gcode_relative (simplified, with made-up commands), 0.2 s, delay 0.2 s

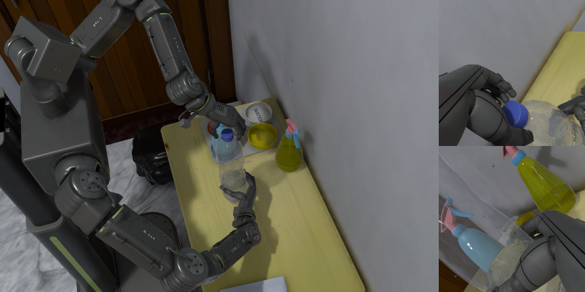R 466 -73 800, -37 93 -5, 93 37 -4, 76, tips 12 -9 103, 17 81 107, 3 78 106, -11 79 103, -23 89 85. L 458 -79 1044, 0 0 -100, -93 38 0, 48, tips 12 -9 105, 17 -69 106, 3 -69 105, -10 -71 103, -23 -71 92. Base. Camera 316 -849 2083, 9 58 -81, 96 -26 -8

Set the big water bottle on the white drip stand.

T1 G91 G1 X0.0 Y0.0 Z0.0 A0.0 B0.0 C0.0 S60.4
T2 G91 G1 X1.9 Y1.0 Z0.0 A0.0 B0.0 C0.0 S24.0
T2 M100 (thumb) 0.0 -5.0 0.0
T2 M100 (index) 0.0 6.5 0.0
T2 M100 (middle) 0.0 6.6 0.0
T2 M100 (ring) 0.0 7.4 0.0
T2 M100 (little) 0.0 6.9 0.1
